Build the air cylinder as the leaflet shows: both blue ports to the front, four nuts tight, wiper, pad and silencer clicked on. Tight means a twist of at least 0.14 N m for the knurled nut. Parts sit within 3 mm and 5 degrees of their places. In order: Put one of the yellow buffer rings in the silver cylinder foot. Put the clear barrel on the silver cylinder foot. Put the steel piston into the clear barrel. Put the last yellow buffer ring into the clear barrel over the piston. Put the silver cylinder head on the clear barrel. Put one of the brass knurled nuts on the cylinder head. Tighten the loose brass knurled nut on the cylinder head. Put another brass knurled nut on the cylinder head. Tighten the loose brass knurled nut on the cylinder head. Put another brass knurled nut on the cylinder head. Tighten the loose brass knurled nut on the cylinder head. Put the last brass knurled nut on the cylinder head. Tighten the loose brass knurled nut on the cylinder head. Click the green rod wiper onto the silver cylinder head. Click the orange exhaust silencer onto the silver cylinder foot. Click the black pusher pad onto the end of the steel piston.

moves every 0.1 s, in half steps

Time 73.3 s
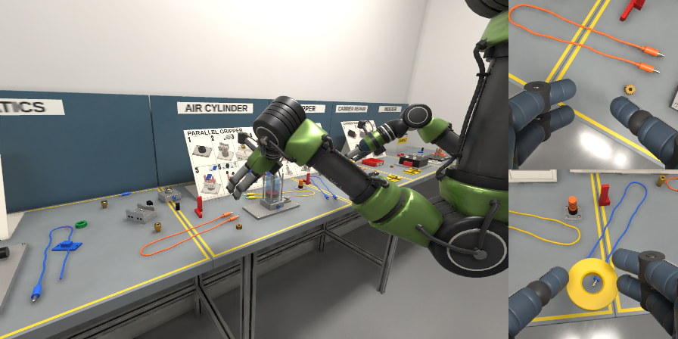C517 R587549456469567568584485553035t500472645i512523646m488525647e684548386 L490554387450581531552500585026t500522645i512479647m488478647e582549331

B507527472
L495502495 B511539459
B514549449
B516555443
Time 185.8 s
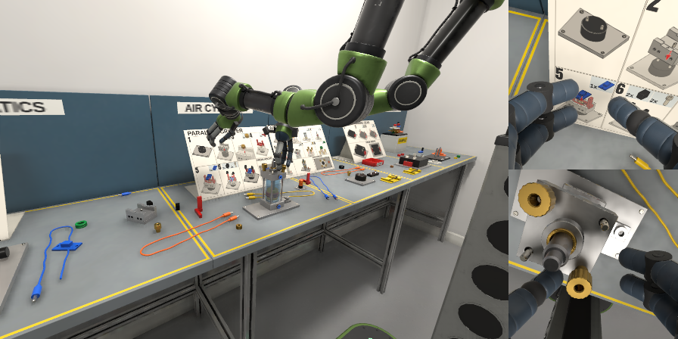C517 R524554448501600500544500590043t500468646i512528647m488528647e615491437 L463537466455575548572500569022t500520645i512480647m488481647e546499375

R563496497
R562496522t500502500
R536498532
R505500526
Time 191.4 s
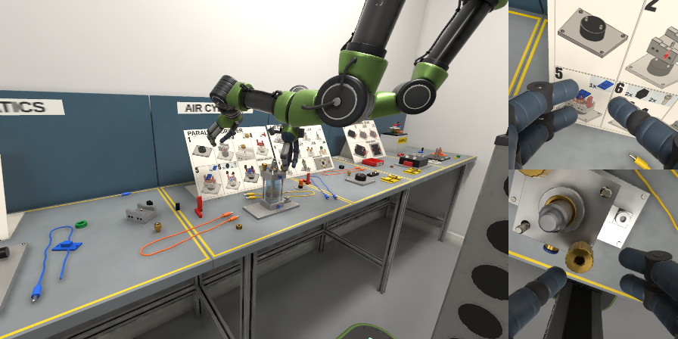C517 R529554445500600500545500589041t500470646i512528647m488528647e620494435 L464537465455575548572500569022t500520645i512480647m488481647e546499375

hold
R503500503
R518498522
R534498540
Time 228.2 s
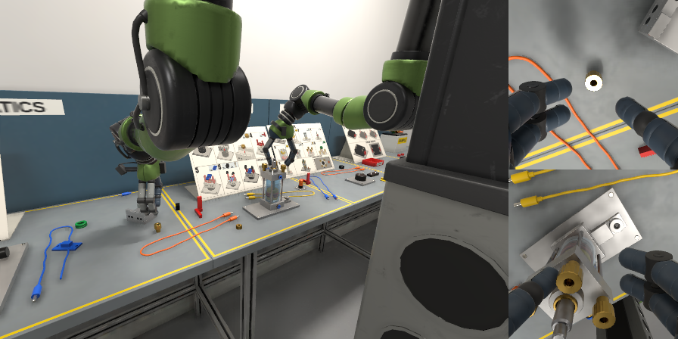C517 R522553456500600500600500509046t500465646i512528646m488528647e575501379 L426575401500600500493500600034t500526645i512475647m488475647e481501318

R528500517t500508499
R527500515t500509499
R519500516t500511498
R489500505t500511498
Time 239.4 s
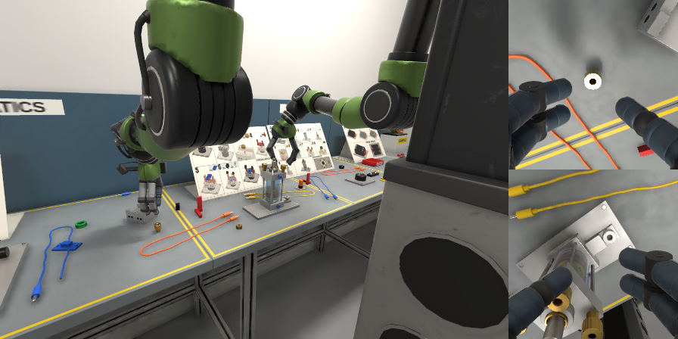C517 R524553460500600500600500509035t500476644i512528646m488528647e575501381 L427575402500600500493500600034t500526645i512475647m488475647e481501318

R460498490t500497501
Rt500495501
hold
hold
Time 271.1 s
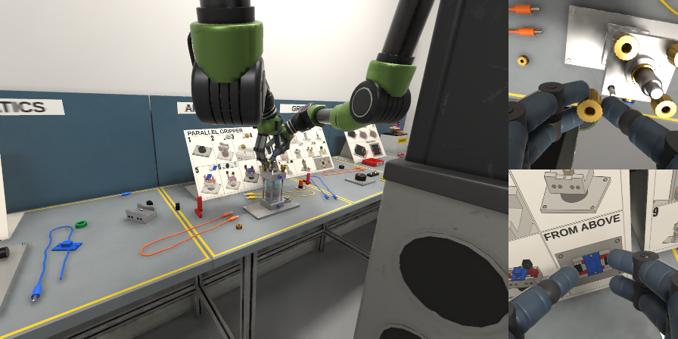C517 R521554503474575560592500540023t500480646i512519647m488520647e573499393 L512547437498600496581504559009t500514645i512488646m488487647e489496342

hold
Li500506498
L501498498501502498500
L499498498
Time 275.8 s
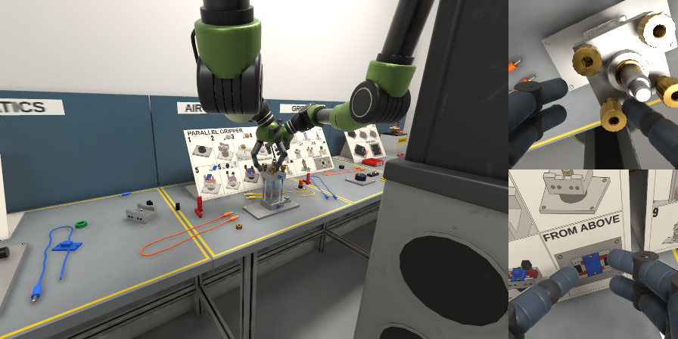C517 R521554504474575560592500540023t500480646i512519647m488520647e573499393 L510553439500600501600500509043t500532646i512472647m488472647e488493350

L488500466t500497500
L480500472t500494499
L473500478t500492499
L473500478t500490499
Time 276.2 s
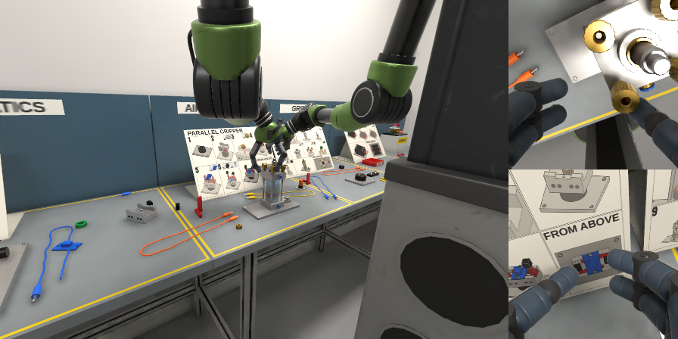C517 R522554503474575561592500540023t500480646i512519647m488520647e573499393 L509553435500600500600500509047t500536646i512472647m488472647e487495346

L482500478t500489498
L510500491t500488498
L539500508t500491498
L543498534
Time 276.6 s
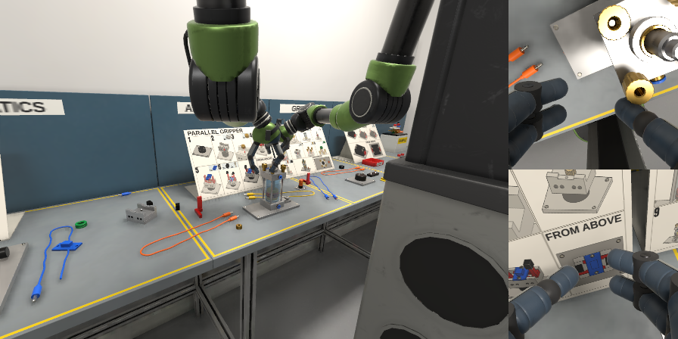C517 R521554503474575560592500540023t500480646i512519647m488520647e573499393 L509554433500600500600500509035t500524644i512472647m488472647e487495345

L526496551t500499500
L502494545t500502501
L484496525t500501500
L481500497500498500500
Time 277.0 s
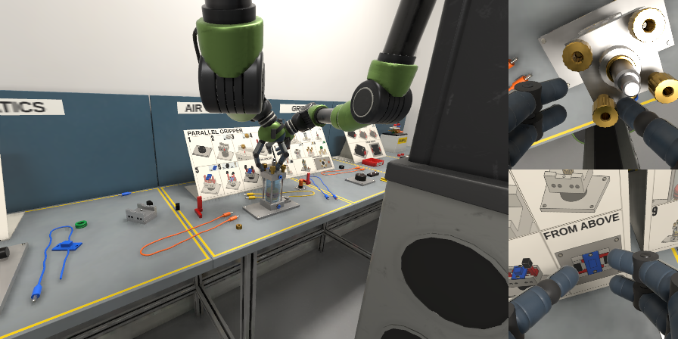C517 R522554503474575560592500540023t500480646i512519647m488520647e573499393 L512553439500600500600500509037t500527645i512472647m488472647e488492351

L486500479
L488498470t500498500
L487500466
L477500471
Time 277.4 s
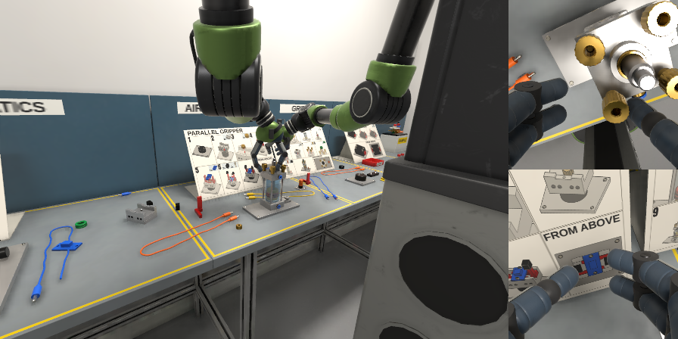C517 R521554503474575560592500540023t500480646i512519647m488520647e573499393 L510553437500600500600500510045t500534646i512472647m488472647e488494348

L471500477t500492499
L471500477t500490499
L480500479t500488498
L510500491t500487498
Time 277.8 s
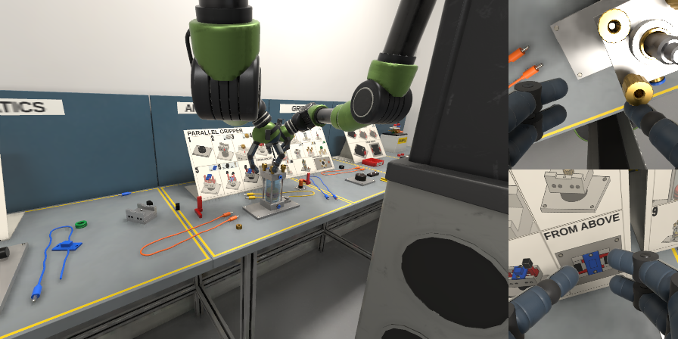C517 R521554503474575561592500540023t500480646i512519647m488520647e573499393 L507553433500600500600500509041t500530646i512472647m488472647e487495345

L539500508t500491498
L544500531t500496499
L526498551t500500499
L503494547t500504501
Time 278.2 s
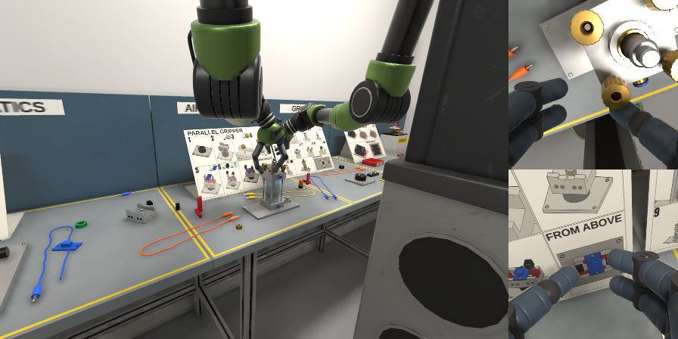C517 R521553503474575561592500540023t500480646i512519647m488520647e573499393 L512554435500600499600500509034t500524644i512472647m488472647e488494348

L483496530t500502500
L479500500t500501500
L486500479
L487498468t500499500
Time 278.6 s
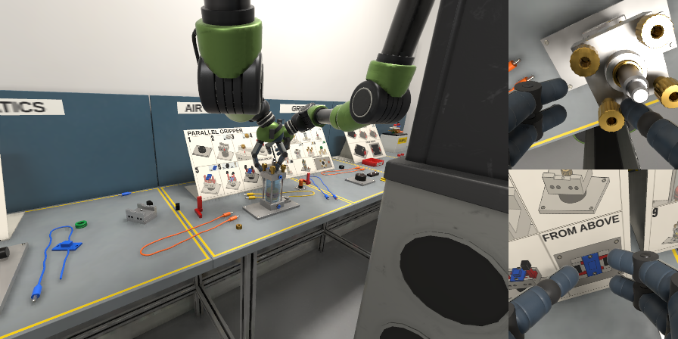C517 R521554504474575560592500540023t500480646i512519647m488520647e573499393 L511553439500600500600500510041t500531645i512472647m488472647e488493350

L486498464
L479500468t500494500
L471500477t500492499
L471500477t500490499
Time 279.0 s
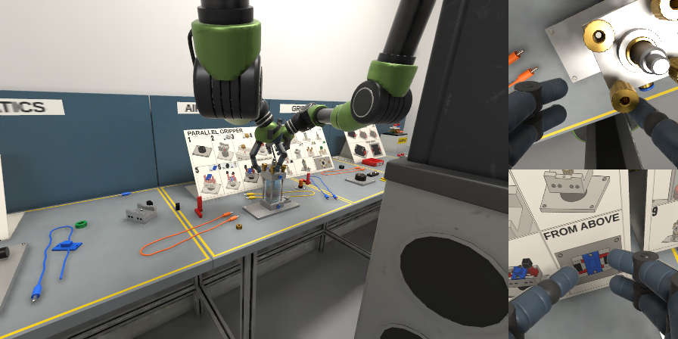C517 R522554503474575561592500540023t500480646i512519647m488520647e573499393 L509553434500600500600500510046t500535646i512472647m488472647e487495346

L480500479t500488498
L510500491t500488498
L539500508t500492498
L544500533
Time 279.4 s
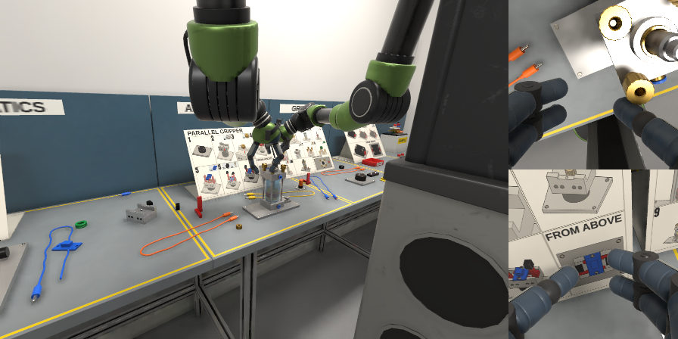C517 R521554503474575560592500540023t500480646i512519647m488520647e573499393 L509554433500600500600500510034t500523644i512472647m488472647e487495345

L526498551t500499500
L503494547t500503501
L483496528t500502501
L481498499
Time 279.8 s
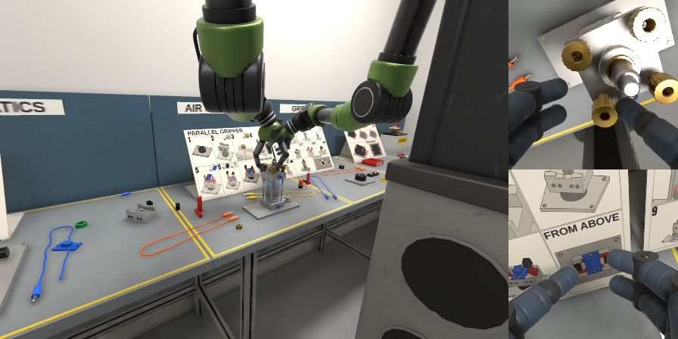C517 R522554503474575560592500540023t500480646i512519647m488520647e573499393 L512553439500600500600500509037t500527645i512472647m488472647e488492351

L486498479t500501500
L487498468
L486500464
L479500468t500494499
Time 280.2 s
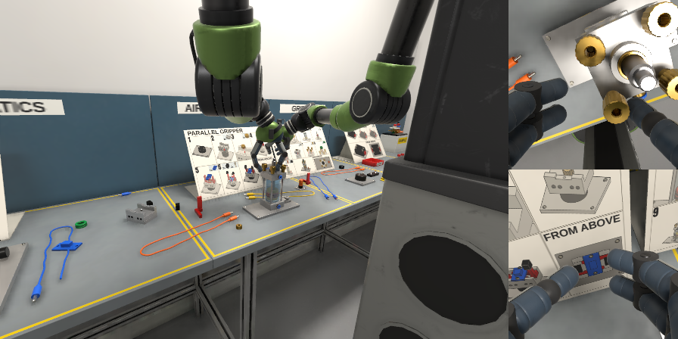C517 R521554503474575560592500540023t500480646i512519647m488520647e573499393 L510553437500600500600500510045t500534646i512472647m488472647e488494348

L471500477t500492499
L471500477t500490498
L480500479t500489498
L510500491t500488498
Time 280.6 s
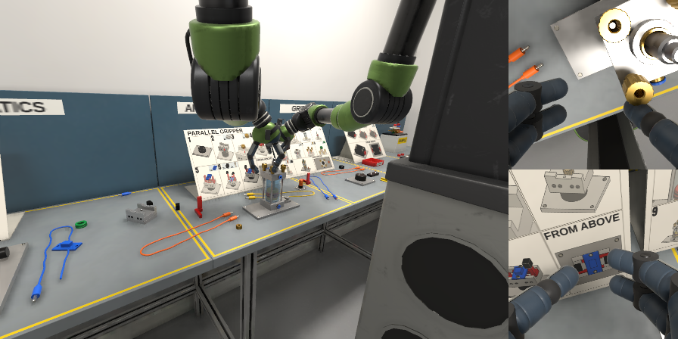C517 R521554503474575561592500540023t500480646i512519647m488520647e573499393 L507553433500600500600500509041t500530645i512472647m488472647e487495345

L540500503t500492499
L545500506
L532498504t500499500
Lt500502500
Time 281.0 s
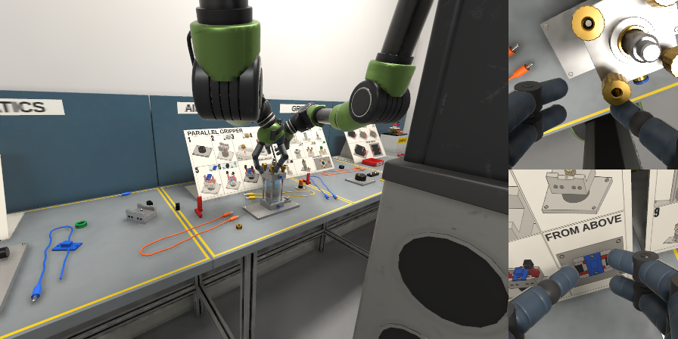C517 R521554503474575560592500540023t500480646i512519647m488520647e573499393 L512554434500600500600500510033t500522644i512472647m488472647e488495345

Lt500505501
L499498498t500506501
Lt500505501
hold
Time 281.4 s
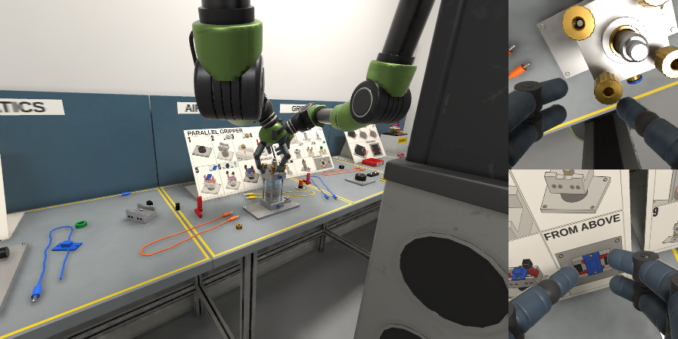C517 R521554503474575560592500540023t500480646i512519647m488520647e573499393 L513554434500600500600500510038t500528645i512472647m488472647e489495346

hold
L498498523
L495498543
L486498539
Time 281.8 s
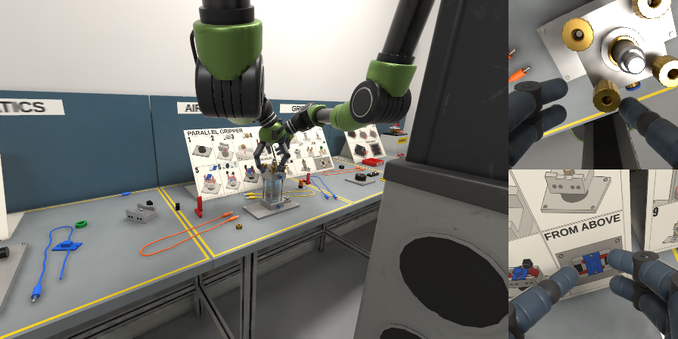C517 R521554503474575560592500540023t500480646i512519647m488520647e573499393 L513553437500600500600500510039t500529645i512472647m488472647e489494349

L481498515
L483500492
L490498478
L491498469
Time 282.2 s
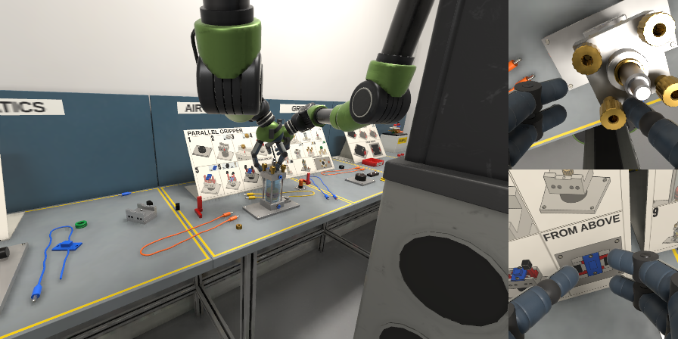C517 R521554503474575560592500540023t500480646i512519647m488520647e573499393 L511553439500600500600500510043t500532646i512472647m488472647e488493350

L487500466t500496499
L478500473t500494499
L471500479
L473500478t500491499
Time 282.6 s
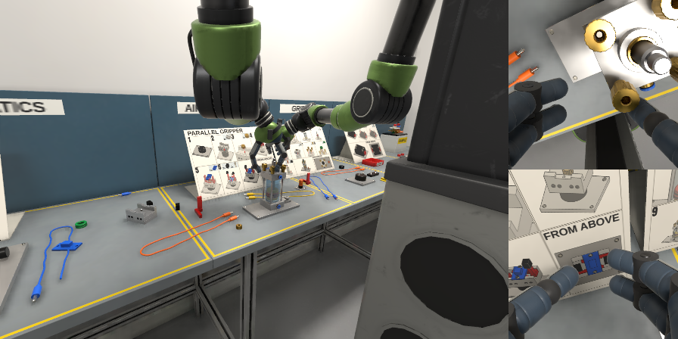C517 R522554503474575560592500540023t500480646i512519647m488520647e573499393 L509553434500600500600500509046t500536646i512472647m488472647e487495346

L482500478t500489498
L512500490t500487498
L539500508t500491498
L544498533t500499500
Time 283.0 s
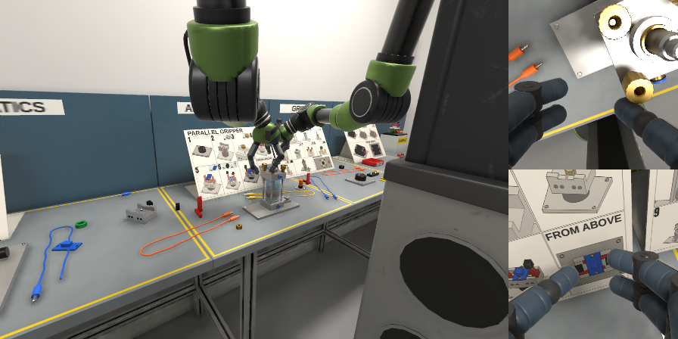C517 R521554503474575560592500540023t500480646i512519647m488520647e573499393 L509554433500600500600500510034t500524644i512472647m488472647e487495345

L526498551t500504501
L502494545t500506502
L484496523t500503501
L482500495t500502500
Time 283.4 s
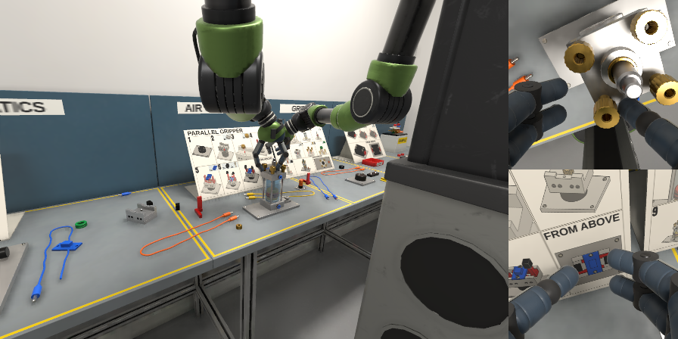C517 R521554503474575560592500540023t500480646i512519647m488520647e573499393 L512553439500600500600500510039t500529646i512472647m488472647e488492351

L489498476
L491498469
L488500466
L480500472t500495499
